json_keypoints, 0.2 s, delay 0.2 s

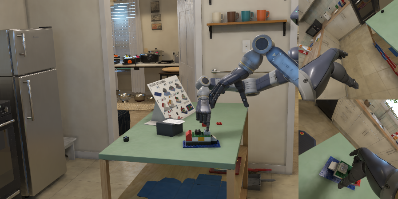R 522 -141 900, 0 0 -100, -9 100 0, 72, tips 15 -12 123, 15 105 124, 6 44 74, -10 40 66, -22 40 59. L 413 378 1136, 0 0 -100, -100 0 0, 96, tips 15 12 123, 21 -106 124, 4 -106 125, -13 -107 122, -28 -104 102. Base. Camera 424 1656 1426, 21 -96 -20, -98 -21 -5
{"right": {"points": [521.5, -141.1, 1020.3, 526.1, -186.6, 900.3, 517.9, -95.2, 900.4], "thumb": [15.1, -12.4, 123.0], "index": [15.4, 105.3, 123.6], "middle": [5.9, 43.6, 74.5], "ring": [-9.9, 40.0, 65.9], "little": [-22.0, 40.1, 58.6]}, "left": {"points": [413.3, 378.6, 1255.9, 354.9, 378.3, 1136.1, 470.9, 378.3, 1135.7], "thumb": [15.1, 12.0, 123.1], "index": [21.1, -105.7, 124.2], "middle": [4.0, -106.2, 125.3], "ring": [-12.5, -106.9, 121.5], "little": [-28.1, -104.4, 102.2]}, "base": [0.0, 0.0, 0.000]}

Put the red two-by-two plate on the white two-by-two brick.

{"right": {"points": [519.1, -166.5, 1024.8, 518.3, -203.6, 904.7, 518.8, -128.6, 904.9], "thumb": [15.1, -0.3, 124.0], "index": [15.4, 87.3, 120.6], "middle": [5.9, 43.6, 74.1], "ring": [-9.9, 40.0, 66.0], "little": [-21.0, 39.1, 59.6]}, "left": {"points": [413.5, 379.0, 1255.6, 355.1, 378.7, 1135.8, 471.1, 378.7, 1135.5]}, "base": [0.1, -0.1, 0.000]}
